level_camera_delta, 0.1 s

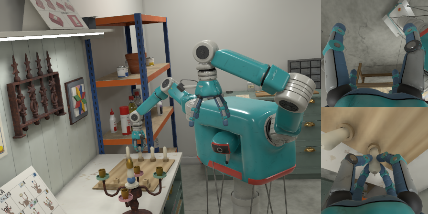R -191 695 2149, -1 100 0, -90 -1 44, 16, tips 0 -14 122, 15 0 122, 0 15 122, -15 0 122. L 133 285 1137, 0 100 0, -52 0 86, 126, tips 0 73 123, 73 0 123, 0 -73 123, -73 0 123. Base. Camera 774, -2 20 98, 100 9 0

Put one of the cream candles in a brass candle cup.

R500480500500500500485t500510495i485500492m500484491r515500492 L500500500 B500500500
